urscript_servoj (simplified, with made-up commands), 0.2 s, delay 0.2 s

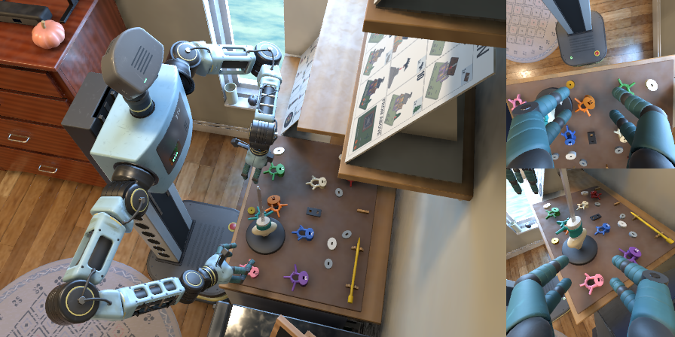R joints 22 103 -67 133 149 -13 -5, 337 -230 931, 38 66 -64, 86 -51 0, 59, tips 19 -38 131, 19 37 131, -19 37 131, -19 -37 131. L joints 63 36 -78 123 78 -97 -15, 314 70 949, -16 -2 -99, 16 99 -5, 58, tips 19 37 131, 19 -37 131, -19 -37 131, -19 37 131. Torso joints 752. Base. Camera 589 -631 2257, -19 47 -87, 97 24 -8
right: servoj([0.3800, 1.7952, -1.1671, 2.3268, 2.6019, -0.2277, -0.0820])
right: rq_move(121)
right: set_thumb([0.019, -0.038, 0.131])
right: set_index([0.019, 0.037, 0.131])
right: set_middle([-0.019, 0.037, 0.131])
right: set_ring([-0.019, -0.037, 0.131])
left: servoj([1.0992, 0.6238, -1.3664, 2.1395, 1.3674, -1.6947, -0.2681])
left: rq_move(123)
left: set_thumb([0.019, 0.037, 0.131])
left: set_index([0.019, -0.037, 0.131])
left: set_middle([-0.019, -0.037, 0.131])
left: set_ring([-0.019, 0.037, 0.131])
set_torso([0.752])
set_base([0.000, 0.000, 0.0000])

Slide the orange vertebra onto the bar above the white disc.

right: servoj([0.3817, 1.7921, -1.1707, 2.3244, 2.6036, -0.2279, -0.0861])
right: set_thumb([0.019, -0.037, 0.131])
left: servoj([1.1313, 0.4188, -1.5456, 1.7989, 1.3305, -1.7348, -0.8171])
left: rq_move(122)
left: set_middle([-0.019, -0.038, 0.131])
set_torso([0.753])
set_base([0.000, 0.000, -0.0002])
